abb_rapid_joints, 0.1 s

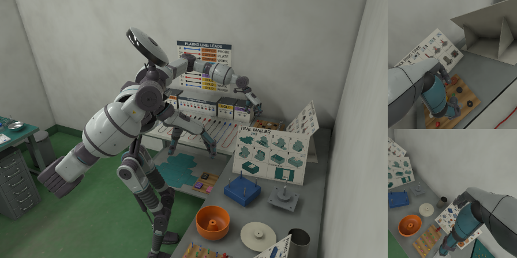R joints 123 111 -63 123 100 -92 14, 348 -579 574, 1 0 -100, 100 0 1, 119, tips 21 -14 152, 30 130 154, 6 130 155. L joints 98 78 -96 98 98 -41 -18, 670 466 184, 0 0 -100, -83 55 0, 27, tips 24 -24 135, 25 -88 135, 8 -55 93. Torso joints 524. Base. Camera 460 -1360 1127, -11 86 -51, 99 11 -3
T_ROB_R: MoveAbsJ [123.0,111.0,-63.0,122.6,100.3,-92.3,13.5], vmax, fine, tool0;
T_ROB_R: g_MoveTo 119.0;
T_ROB_R: Set_thumb [21.3,-13.6,151.9];
T_ROB_R: Set_index [29.9,129.6,153.6];
T_ROB_R: Set_middle [5.8,130.3,154.5];
T_ROB_L: MoveAbsJ [98.4,77.7,-96.3,98.4,97.7,-40.6,-18.4], vmax, fine, tool0;
T_ROB_L: g_MoveTo 26.6;
T_ROB_L: Set_thumb [24.2,-24.2,134.6];
T_ROB_L: Set_index [25.0,-87.7,135.2];
T_ROB_L: Set_middle [8.1,-54.6,92.8];
Set_torso [524.1];
Set_base [0.0,0.0,0.0];

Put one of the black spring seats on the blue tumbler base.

T_ROB_R: Set_thumb [21.2,-13.5,151.9];
T_ROB_R: Set_index [30.0,129.5,153.6];
T_ROB_R: Set_middle [5.7,130.2,154.5];
T_ROB_L: MoveAbsJ [94.6,75.3,-98.2,94.2,102.2,-35.9,-27.2], vmax, fine, tool0;
T_ROB_L: g_MoveTo 21.0;
T_ROB_L: Set_thumb [24.2,-26.2,137.6];
T_ROB_L: Set_index [26.0,-82.7,134.2];
T_ROB_L: Set_middle [8.1,-54.6,92.7];
Set_base [0.0,0.1,0.0];
